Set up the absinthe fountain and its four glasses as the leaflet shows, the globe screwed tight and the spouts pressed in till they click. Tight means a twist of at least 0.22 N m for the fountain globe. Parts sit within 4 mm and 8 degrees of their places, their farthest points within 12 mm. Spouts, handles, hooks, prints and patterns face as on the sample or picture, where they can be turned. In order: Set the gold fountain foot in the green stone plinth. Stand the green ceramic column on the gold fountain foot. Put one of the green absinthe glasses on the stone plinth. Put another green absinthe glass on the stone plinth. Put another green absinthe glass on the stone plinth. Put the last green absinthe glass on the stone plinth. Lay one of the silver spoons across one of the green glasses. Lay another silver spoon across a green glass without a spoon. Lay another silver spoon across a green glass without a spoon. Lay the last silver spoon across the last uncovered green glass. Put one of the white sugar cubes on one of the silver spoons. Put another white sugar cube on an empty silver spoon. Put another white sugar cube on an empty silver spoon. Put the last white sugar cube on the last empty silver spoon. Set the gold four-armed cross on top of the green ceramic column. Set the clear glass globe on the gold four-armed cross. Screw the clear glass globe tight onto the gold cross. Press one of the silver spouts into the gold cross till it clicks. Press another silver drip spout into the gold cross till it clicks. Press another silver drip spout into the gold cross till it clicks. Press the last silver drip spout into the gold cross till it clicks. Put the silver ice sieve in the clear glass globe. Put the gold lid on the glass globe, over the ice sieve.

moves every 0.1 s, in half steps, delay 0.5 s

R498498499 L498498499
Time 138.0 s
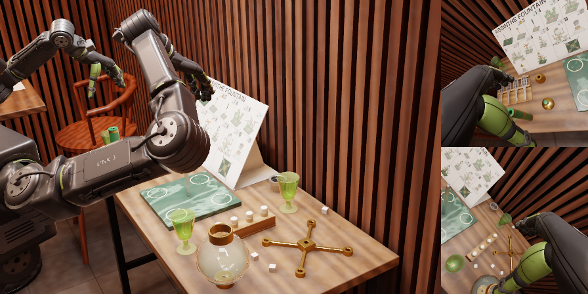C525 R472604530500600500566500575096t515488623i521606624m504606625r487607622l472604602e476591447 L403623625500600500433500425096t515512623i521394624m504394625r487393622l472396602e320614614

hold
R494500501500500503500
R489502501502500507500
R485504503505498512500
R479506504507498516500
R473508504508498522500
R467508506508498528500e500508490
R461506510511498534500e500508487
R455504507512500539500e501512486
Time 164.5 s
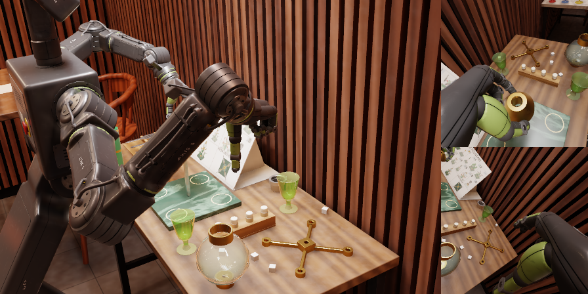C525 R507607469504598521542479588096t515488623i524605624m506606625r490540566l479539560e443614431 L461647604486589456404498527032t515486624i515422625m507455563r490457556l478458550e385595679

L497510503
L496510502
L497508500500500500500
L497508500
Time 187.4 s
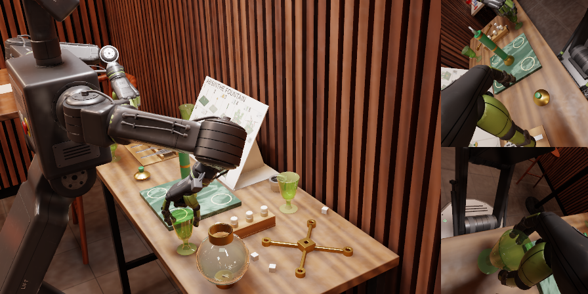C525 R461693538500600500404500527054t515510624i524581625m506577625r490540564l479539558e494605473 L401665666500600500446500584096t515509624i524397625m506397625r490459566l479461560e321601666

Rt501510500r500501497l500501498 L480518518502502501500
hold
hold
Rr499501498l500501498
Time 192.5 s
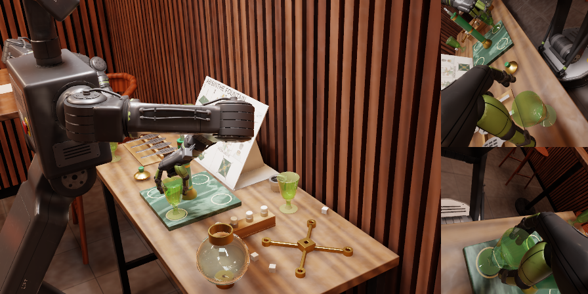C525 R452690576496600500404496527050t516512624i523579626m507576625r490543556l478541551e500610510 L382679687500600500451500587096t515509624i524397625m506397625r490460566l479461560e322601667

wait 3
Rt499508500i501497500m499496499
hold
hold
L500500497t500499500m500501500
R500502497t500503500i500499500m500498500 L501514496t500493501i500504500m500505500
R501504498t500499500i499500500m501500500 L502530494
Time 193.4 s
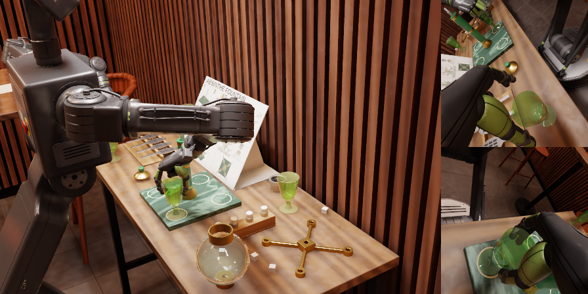C525 R452690576496600500404496527050t516512624i523579626m507576625r490543556l478541551e500610510 L382679687500600500451500587096t515509624i524397625m506397625r490460566l479461560e322601667

Rt500497500i500502500m500502500 L501536496t500494500i500504500m500505500
R501498498t500496500i500505500m500504500 L500534497t500496500i500504500m500505500
R501480496t500489500i500512500m500515500r500498502l500499501 L500526497t500497500i500505500m500505500
R504456495500502500500t500479499i500521500m500525500r500497504l500499503 L500518497t500496500m500505500
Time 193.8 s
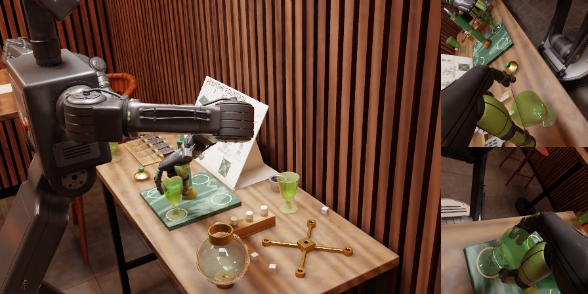C525 R452690576496600500404496527051t515512624i524579626m506576625r490543556l478541551e500610510 L382680687500600500451500587094t515507624i524398626m506398625r490460566l479461560e323601667

R524438499501512498500t500483499i499516500r500498507l501497504 L500508497t500496500i500504500m500505500
R549434504500522500500i500511499l501499505e503456464 Li500504500m500505500
R580448506500532500500r500500503 Lt500496500i500504500m500505500
R603470510500542500500r500500502l500500503 Lt500496500i500504500m500505500
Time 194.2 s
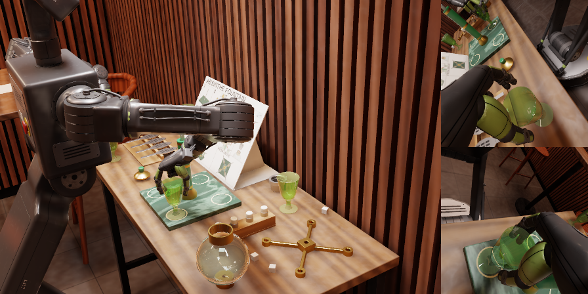C525 R452689576496600500404496527061t515507625i524585626m506582626r490543556l478541551e500609509 L383688687499600500451500587081t515500625i524405626m506405625r490460566l479461560e326602669

R613488510500550500500r500500502e497492459 Li500504500m500505500
R616494510500554497500r500500502l500500502e498490470 Lt500496500i500504500m500505500
R615498508500558497500r500500502e497494475 Li500504500m500505500
R612500509500558497500e498496480 Lt500496500i500504500m500505500
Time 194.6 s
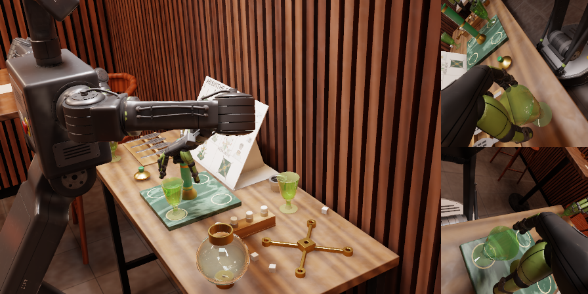C525 R463677577497600501409497541096t515491624i524602626m506603625r490541563l479539556e501602502 L383689687500600500451500587071t515496625i524410626m506411625r490460566l479461560e326602669

R610500507500558497500e499496489 Lt500502500i500505500m500505500
R613502507500558497500e500496497 Li500505500m500505500
R614506506500556497500e501498506 Li500505500m500500499
R614508506501552498500e505502517 Li500505500m500499500
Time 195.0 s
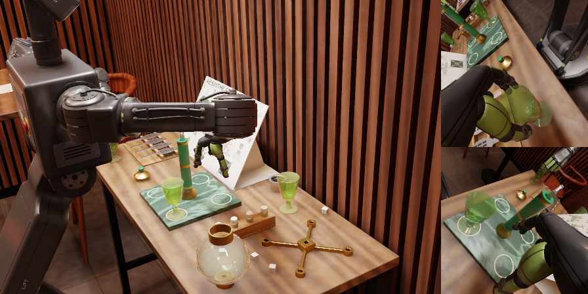C525 R488676580498600501432498573096t515490624i524602626m506603625r490541565l478539559e500600494 L383689687500600500451500587062t515492625i524414626m506417625r490459566l479461560e326602669

R610510505500546500500 L498498499t500499500i500500499m500501500
R600514504498538499500 Lt500494500i500502500m500504500r500500499l500500499
R577516504500526497500 Lt500490500i500503500m500506499r500500497l500500497
R553516502500516497500 Ll501500497
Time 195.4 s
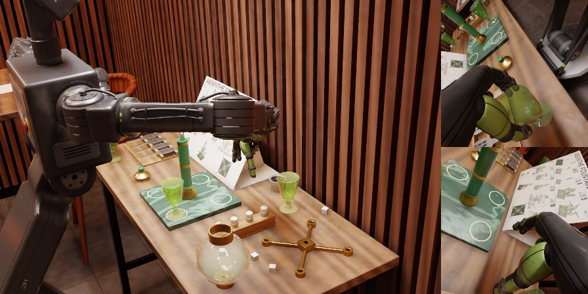C525 R512677581499600500469499595096t515490624i524602626m506603625r490540566l478539559e500600494 L383689687500600500451500587059t515494625i524420626m506421625r490460566l479461560e326602669

R527510499 Lt500491500i499506500m500505499r500500497
R507504498501502498500 Li499506499m500505499r500500497l501499497
hold
R497498497 Lr500500497
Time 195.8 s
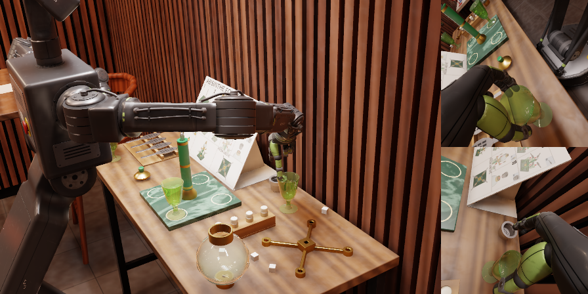C525 R534680583499600500497500600096t515490624i524602626m506603625r490540566l478539559e501603499 L383689687500600500451500587056t515493625i524420626m506422625r490460565l479461559e326602669

L501496496r500500497l500500498
L505484491
L510474482i500504500r500499497l500500498
L524470461501504498500
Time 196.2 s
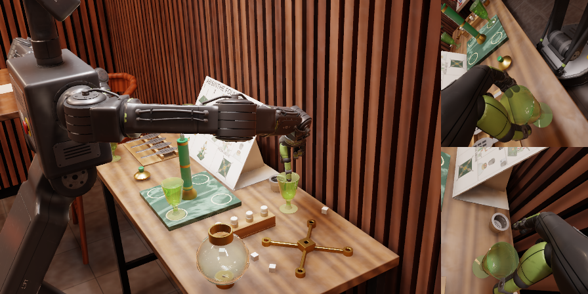C525 R537682583500600500501500600096t515490624i524602626m506603625r490540566l478539559e501605501 L383689687500600500451500587055t515492625i524421625m506423625r490460561l479460555e326602669

L541468438
L553468417500506500500i499505499r499499499l500499499
L559468406500508500500
L562468399498510499500
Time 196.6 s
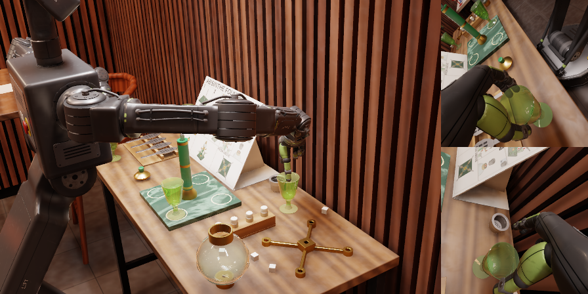C525 R537682583500600500501500600096t515490624i524602626m506603625r490540566l478539559e501605501 L384687685499600500451500587055t515492625i524421625m506423625r491460558l479460553e325602668

L561468397498512499500t501491500r500499499l500499499
L561472397498512499500
L562474396498512499500
L562480396500512500500
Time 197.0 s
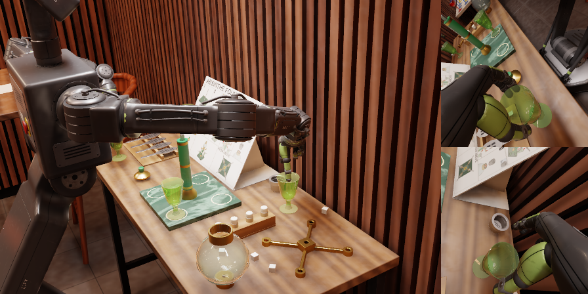C525 R537682583500600500501500600096t515490624i524602626m506603625r490540566l478539559e501605501 L394681669500600501455499589055t515492625i524421625m506423625r490458557l479460552e324601668

L564484397500512500500e586506537
L565492398498510499500e604502534
L567498402498510499500e614506528
L566508407500508500500e624514519
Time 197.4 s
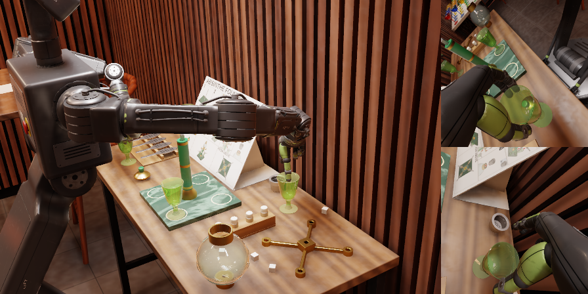C525 R537682583500600500501500600096t515490624i524602626m506603625r490540566l478539559e501605501 L408676647500600500463500593055t515492625i524421625m506423625r490458556l478459551e332602673

L562512414500506500500e619516509
L550514432498504499500e598512500
L535514454498504499500
L517506476
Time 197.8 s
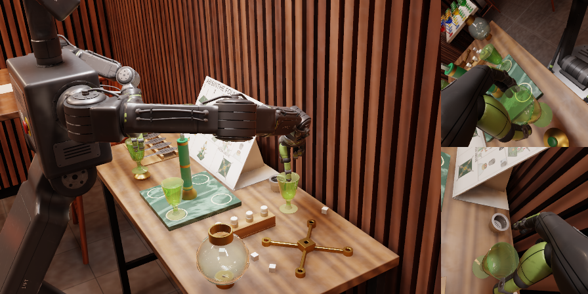C525 R537682583500600500501500600096t515490624i524602626m506603625r490540566l478539559e501605501 L422674626500600500471500596055t515493625i524421625m506423625r490458556l478459551e354603680

L504500493
hold
hold
hold
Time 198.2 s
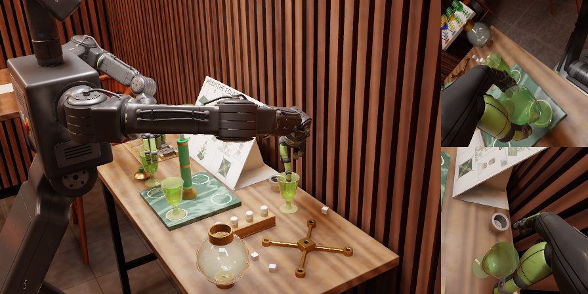C525 R537682583500600500501500600096t515490624i524602626m506603625r490540566l478539559e501605501 L433678611499600500475500597055t516492625i524421625m506423625r490458556l478459551e375606680

hold
Lt499491500r500499500
hold
L497498500
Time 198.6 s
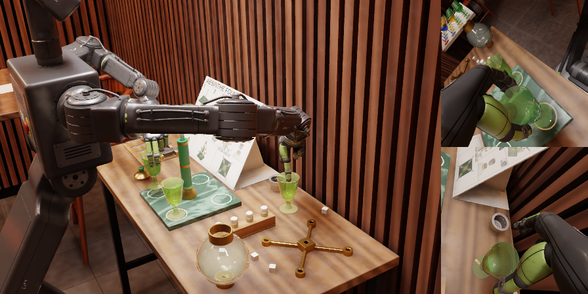C525 R537682583500600500501500600096t515490624i524602626m506603625r490540566l478539559e501605501 L434678610500600500475500597055t516492625i524421625m506423625r490458556l478459551e376607680

hold
hold
hold
L500514497
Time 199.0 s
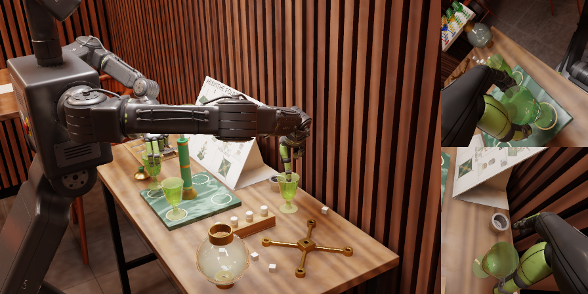C525 R537682583500600500501500600096t515490624i524602626m506603625r490540566l478539559e501605501 L434678610500600500475500597055t515492625i524421625m506423625r490457556l478459551e376607680

L499530494
L499532494
L500522497
L498510499
hold
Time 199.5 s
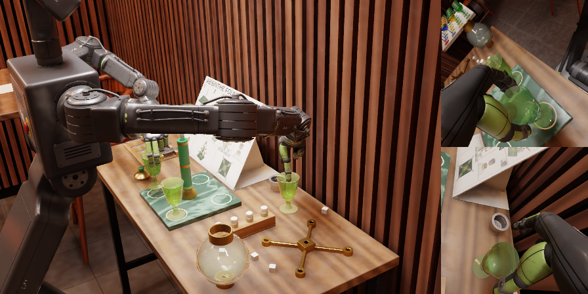C525 R537682583500600500501500600096t515490624i524602626m506603625r490540566l478539559e501605501 L434679611500600500475500597055t515492625i524421625m506423625r490457556l478459551e377607680

hold
R502510491t500508501i500498500m500495500 Lt501495500i500502500m500502500
R506524487 Lt500499500i500501500m500501500
R503532490m500495500 Lt500502500i500498500m500498500
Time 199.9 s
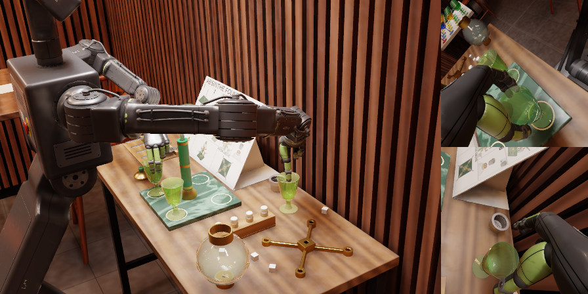C525 R537682583500600500501500600096t515490624i524602626m506603625r490540566l478539559e501605501 L434685610500600500475500597055t514492625i524421625m506423625r490457556l478459551e378610679

R499532494t499504500i500502499m500495500e498518509 L498494499t500504500i500496500m500496500
R498526499t499504500i500503498m500495500e498510512 L498474499t500511500i500486500m500484500r500501502l500501501
R498516499t500504500i500507498m500495500e500508510 L499454504500498500500t500519498i500479500m500474499r500500504l500502505
R497508500t500504500i500509498m500495500e501512508 L505446535500486500500t500513499i500484501m500479500r500501504l500501504
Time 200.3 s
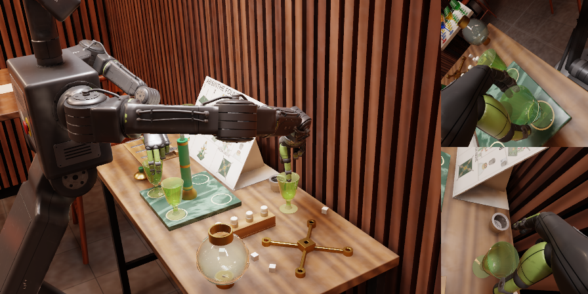C525 R538684581500600500501500600091t516494624i524599626m506601625r490540566l478539559e501607500 L434685610500600500475500597056t515492625i524421625m506423625r490457556l478459551e378610679

Rt500504500m500495500 L513446570499470502500i500490499r500503504l500501503
Rt500504500m500495500 L516454598499456504500m500498500r500503504l501501504
Rt500504500m500495500 L517464609499446504500r500501504l501501504
Rt500504500m500495500 L512474608497442503500t501499500r500500504l501500504
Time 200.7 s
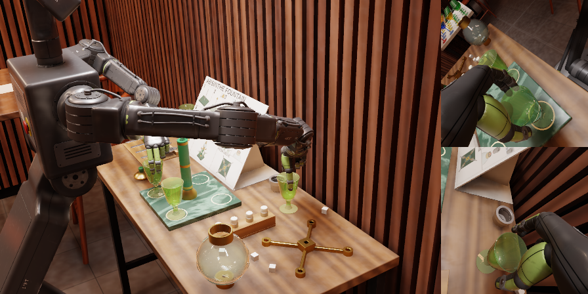C525 R538690581500600500501500600079t515501625i523595627m506594625r490540566l478539559e500609502 L435681610500600500475500597073t514500625i524412626m506413626r490457557l478459551e377608680

Rm500495500 L510480601497440503500r500500502e443486494
Rt500503500m500495500 L510486596497440503500r500500502
Rt500503500m500495500 L509490590497440503500
Rt500503500m500495500 L506492588497440503500
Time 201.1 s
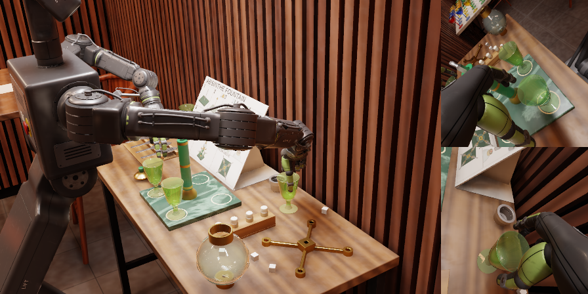C525 R538691581500600500501500600076t515505625i523604625m506588625r490540566l478539559e500610502 L437671626498600499452500588096t514510624i524398625m506397625r490460562l478461557e362603680

Rt500499500i500498501m500499500 L506494585497440503500
Rt500504500i500495501m500498499r500500499 L505496582499440502500
Rt500508500i500494502m500497499r500500497l501500497 L504498581497440500500
L504500581497440500500
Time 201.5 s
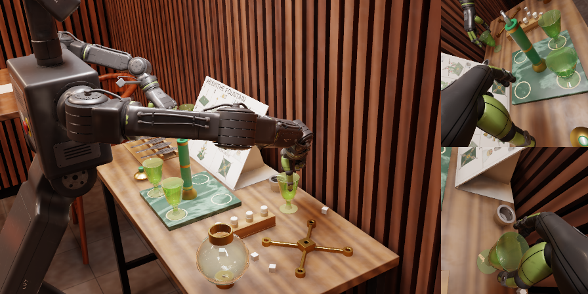C525 R538691581500600500501500600070t515508625i523604625m506582625r490540566l478539559e500610502 L440668648497600495418501558096t515509624i524397625m506397625r490460566l479461560e350601679

Rt501508500i500497501m500496500r500500497 L502502579497440500500
Ri500498500m500495499r500500497l501501498 L504504578496438499500
Rt500506499l501501498 L504504578496438499500
Rm500494499r500500497l500500498 L506506578497440497500
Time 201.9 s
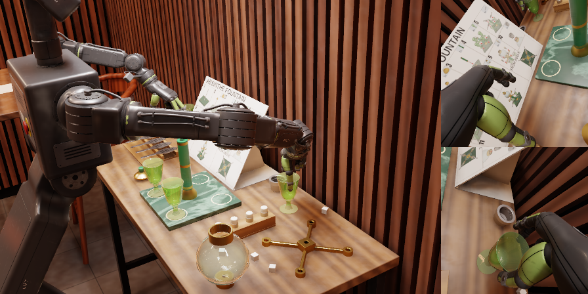C525 R538691581500600500501500600067t515508625i523600626m506581625r490541565l478539559e500610502 L441667667499600491401500516096t515509624i524397625m506397625r490460566l479461560e345601677

Ri500500499m500494499r500500497l500500498 L505506579497440497500e521496509
L505508582497440497500
Rt500507500i500498500m500493499r500501497l500501498 L507506583498438499500
L508510584498438499500
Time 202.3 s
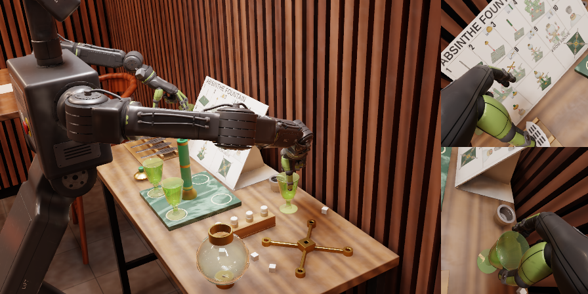C525 R538691581500600500501500600063t516511625i523596627m506582625r490540561l479540555e500610502 L442668687504599488406500465096t515509624i524397625m506397625r490460566l479461560e344602677

L510510589498438496500
Rt499508500m500493499r499501499l500501499 L511512594498440496500
L514514599500440497500
L519516600501444496500e590508507
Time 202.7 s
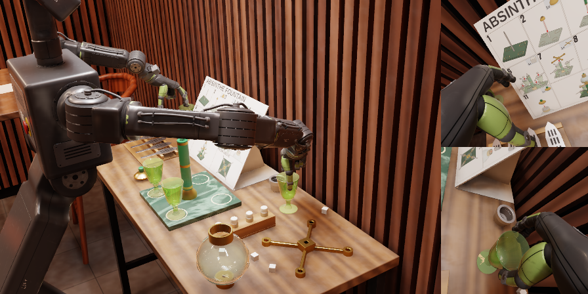C525 R538691581500600500501500600063t515511624i523596626m506581625r490540559l479540553e500610502 L444670703510599488427500432096t515509624i524397625m506397625r490460566l479461560e349601679

Rr500502499 L520522596501450496500e595516500
L518522576501462496500e582522495
L509526549501476498500
L504514524500488500500
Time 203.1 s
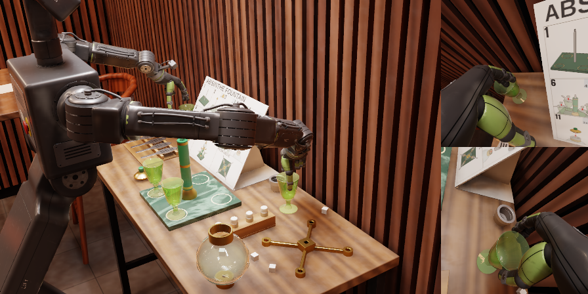C525 R538691581500600500501500600062t515511624i523594626m506581625r490542557l478541551e500610502 L447673723517598493464499407096t515509624i524397625m506397625r490460566l479461560e361603680

hold
hold
hold
hold
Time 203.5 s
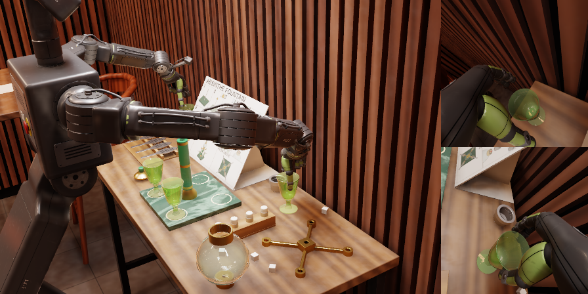C525 R538691581500600500501500600062t515511625i523594626m506581625r490543556l478542551e500610502 L451678743521598499496500400096t515509624i524397625m506397625r490460566l479461560e377607680

hold
R498496499
L499496494
R497496497
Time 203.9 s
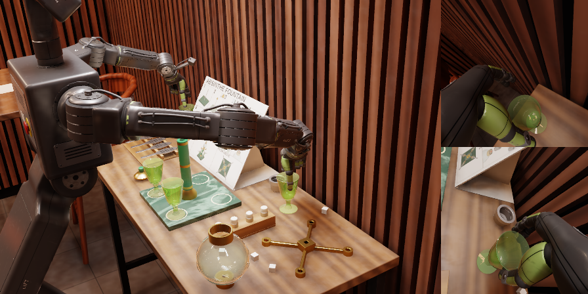C525 R538691581500600500501500600062t515511625i523594626m506581625r490543556l478542551e500610502 L451679745521598499499499400096t515509624i524397625m506397625r490460566l479461560e379608680

hold
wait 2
Rt500504500m500496500
Rt500499500m500499500
Rt500498500i500502500m500502500
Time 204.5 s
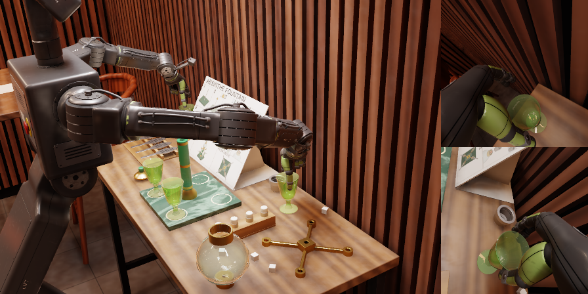C525 R538691581500600500501500600062t515511625i523594626m506581625r490543556l478542551e500610502 L451679744521598499499499400096t515509624i524397625m506397625r490460566l479461560e379608680

Rt500496500i500503500m500504500
Rt500498500i500499500
Ri500495500
Ri500492500
Ri500492500
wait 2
